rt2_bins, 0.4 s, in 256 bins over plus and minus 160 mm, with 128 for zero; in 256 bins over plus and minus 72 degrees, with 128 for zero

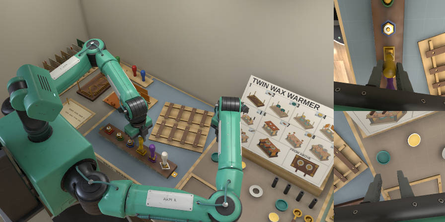R 603 -361 145, 0 0 -100, 0 -100 0, 32. L 390 -88 97, 0 0 -100, 100 -6 0, 25. Base. Camera -100 -763 1166, 47 49 -73, 71 -70 -1

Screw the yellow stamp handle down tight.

0 128 128 128 128 128 128 181 129 128 128 128 127 52 219 128 128 128
